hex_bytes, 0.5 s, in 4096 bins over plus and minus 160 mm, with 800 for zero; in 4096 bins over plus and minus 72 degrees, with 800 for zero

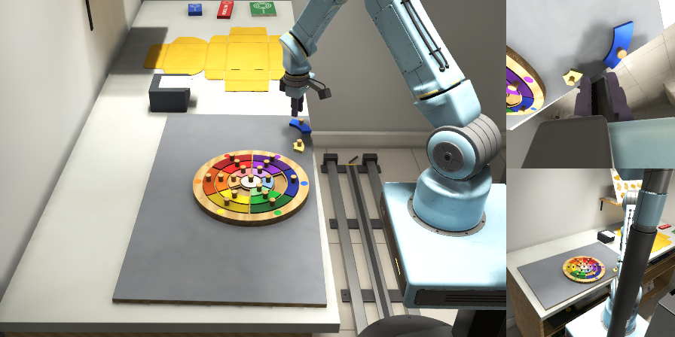R 116 765 1329, 1 100 0, 48 -1 88, 21. Base. Camera 859, 0 58 81, 100 0 0

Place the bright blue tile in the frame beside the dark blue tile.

7F39D591980281564AB4E800800800
